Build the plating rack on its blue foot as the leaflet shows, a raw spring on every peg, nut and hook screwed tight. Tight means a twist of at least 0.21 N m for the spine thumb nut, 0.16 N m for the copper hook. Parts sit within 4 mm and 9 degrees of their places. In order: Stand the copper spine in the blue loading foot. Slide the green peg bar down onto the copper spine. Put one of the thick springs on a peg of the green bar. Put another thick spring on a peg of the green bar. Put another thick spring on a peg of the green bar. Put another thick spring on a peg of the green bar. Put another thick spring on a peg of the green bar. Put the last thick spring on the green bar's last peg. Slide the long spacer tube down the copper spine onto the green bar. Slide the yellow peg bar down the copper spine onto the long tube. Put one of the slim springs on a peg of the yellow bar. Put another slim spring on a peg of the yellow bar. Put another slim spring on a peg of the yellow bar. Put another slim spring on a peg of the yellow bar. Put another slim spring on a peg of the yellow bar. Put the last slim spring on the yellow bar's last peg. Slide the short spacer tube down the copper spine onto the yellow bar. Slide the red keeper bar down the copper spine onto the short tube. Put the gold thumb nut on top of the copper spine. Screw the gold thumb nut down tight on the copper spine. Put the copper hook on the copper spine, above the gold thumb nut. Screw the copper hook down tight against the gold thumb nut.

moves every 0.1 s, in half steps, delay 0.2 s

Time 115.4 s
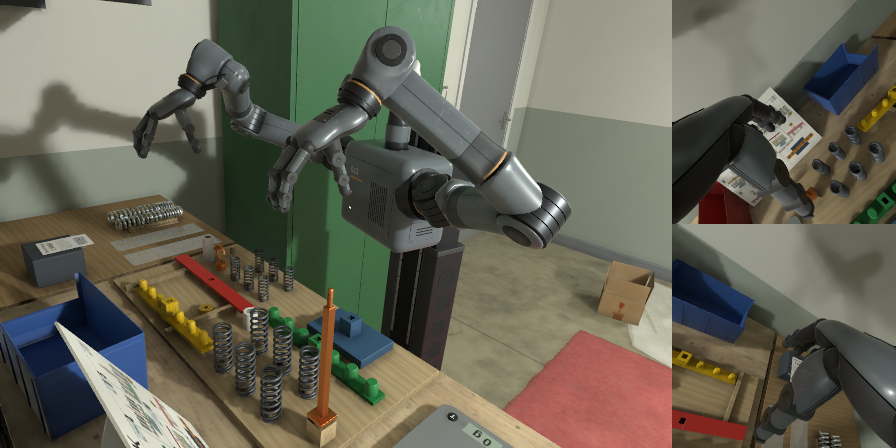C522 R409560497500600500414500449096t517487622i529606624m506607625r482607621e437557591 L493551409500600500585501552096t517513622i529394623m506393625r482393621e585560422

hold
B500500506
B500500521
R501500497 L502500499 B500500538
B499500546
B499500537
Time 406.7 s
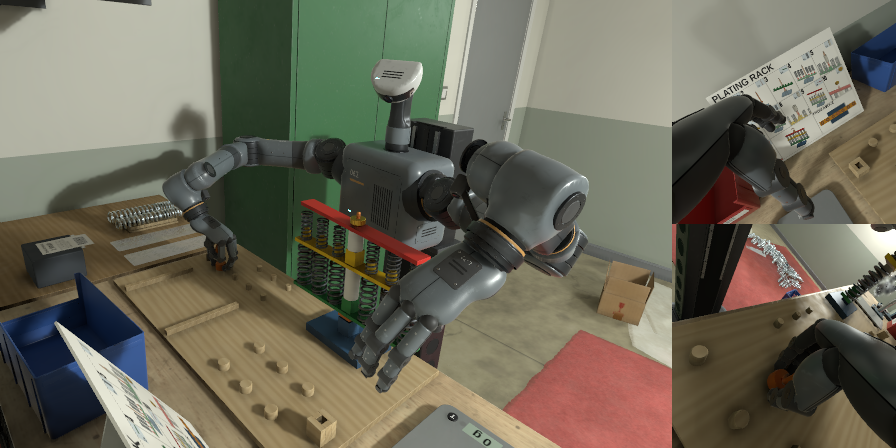C522 R431639514500600500593500462023t517524624i525564626m506564624r487540567e434583603 L524578357484597520580500561096t517513622i529394623m506393625r482393621e597575425

Rt501508499i499494499m500498499r500500499
Rt501516496i499491498m500497497r500500497
Rt501516496m500496497
R501498502i499491498m500495498r500500497
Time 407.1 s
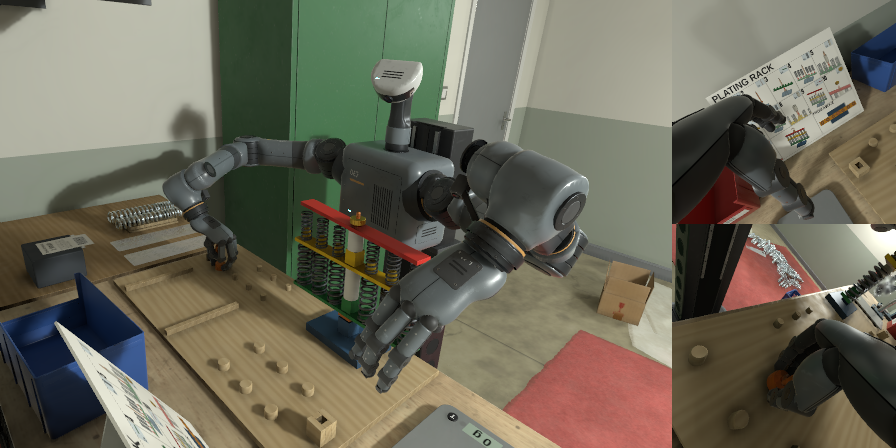C522 R431639513499600500593500462022t517524624i525563625m506562625r487540566e434583603 L524578357484597520580500561096t517513622i529394623m506393625r482393621e597575425

R501498502t502514497r500500497
Rt502514497i499490497m500494498r500500497
Rr500500497
Rt502515497r500500497
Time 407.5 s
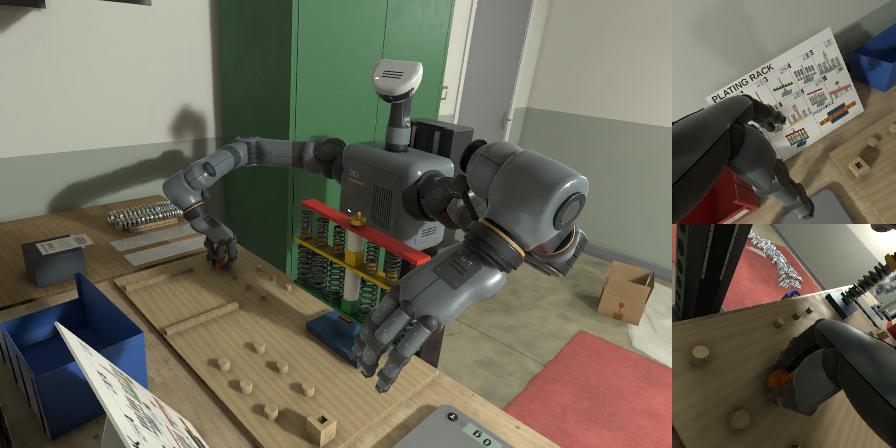C522 R431639514500600500593500462020t516526623i525563625m506563624r487540562e434583604 L524578357484597520580500561096t517513622i529394623m506393625r482393621e597575425

Rt502516496
R500498500t502517496m500494498r500501498
R500488500i499490497r500501498
R501474497
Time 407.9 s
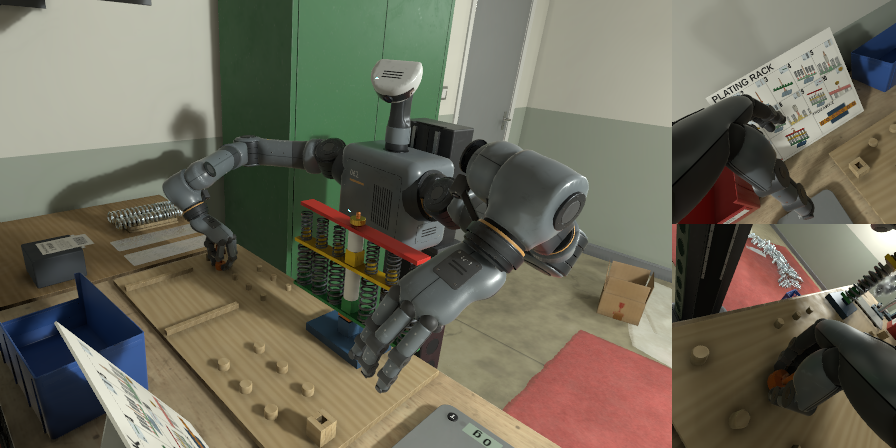C522 R431639514500600500593500462020t516526624i525562625m506562624r487540559e434583604 L524578357484597520580500561096t517513622i529394623m506393625r482393621e597575425

R511454489t503518495m500493497r500501499
R523440476
R537432459500502500500t503520494i499488496r500501499
R547430446e487480462
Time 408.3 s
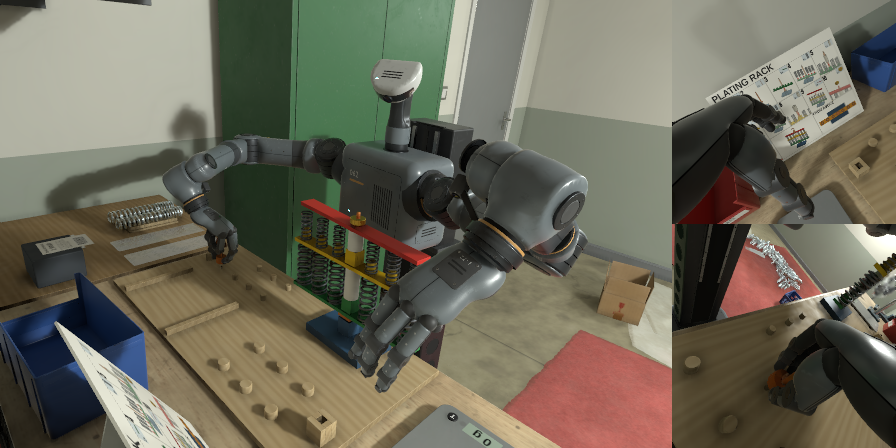C522 R433631512499600500593500462020t516526624i525562625m506562624r487542557e434582603 L524578357484597520580500561096t517513622i529394623m506393625r482393621e597575425

R551428440500504500500m500492497
R553430440499504498500t503519495
R553430440
R553430440500502500500
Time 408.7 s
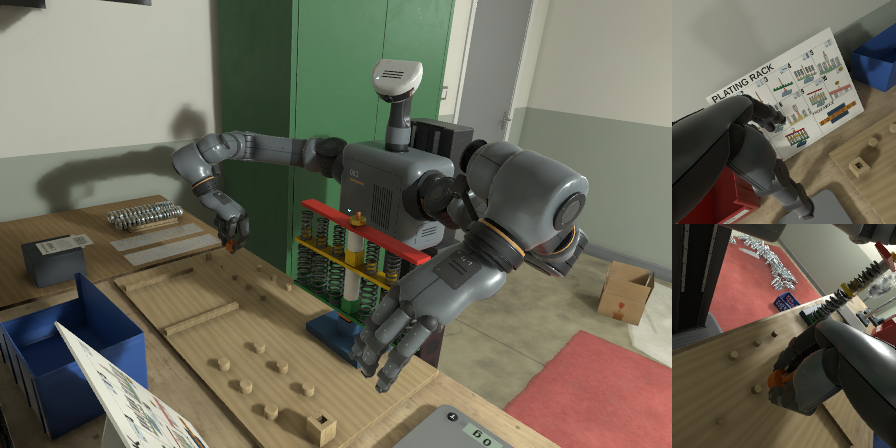C522 R443616500499600500592501460019t517526623i525562625m506562624r486542556e431578595 L524578357484597520580500561096t517513622i529394623m506393625r482393621e597574425

R552430442500504500500e494476438
R552430442e498472436
R552430442497504499500e501468435
R551430440e506468435
